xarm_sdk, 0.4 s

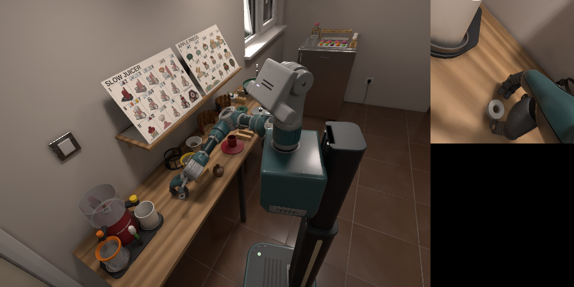R 522 -95 783, 0 -1 -100, 100 -10 0, 47, tips 15 16 124, 24 78 125, 6 78 125, -10 40 66, -21 39 60. Base. Camera 82 503 1661, 26 -73 -63, -96 -25 -12
arm.set_servo_cartesian([522.1, -94.5, 783.2, -179.9, 0.5, 84.3])
arm.set_gripper_position(413)
arm.move_thumb(14.5, 16.2, 124.1)
arm.move_index(24.0, 77.8, 125.1)
arm.move_middle(6.5, 77.9, 125.0)
arm.move_ring(-9.8, 40.5, 65.7)
arm.move_little(-21.3, 38.9, 59.6)
base.move(0.0, 0.0, 0.0)

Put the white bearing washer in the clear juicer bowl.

arm.set_servo_cartesian([522.0, -95.2, 774.5, -179.9, 0.5, 84.3])
arm.set_gripper_position(416)
arm.move_thumb(14.7, 16.0, 124.1)
arm.move_index(23.9, 77.3, 124.9)
arm.move_middle(6.5, 78.0, 125.0)
arm.move_ring(-9.9, 40.5, 65.5)
arm.move_little(-21.0, 39.0, 59.2)
base.move(0.1, 0.1, 0.0)
